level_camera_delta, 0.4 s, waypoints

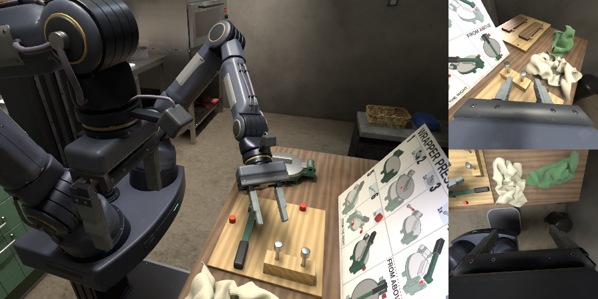R -130 264 304, 0 100 0, -31 0 -95, 110. L 98 442 471, 16 57 -80, -98 0 -20, 46. Base. Camera 562, -1 50 87, 100 1 0

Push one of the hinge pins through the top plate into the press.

R500500500 L510531457
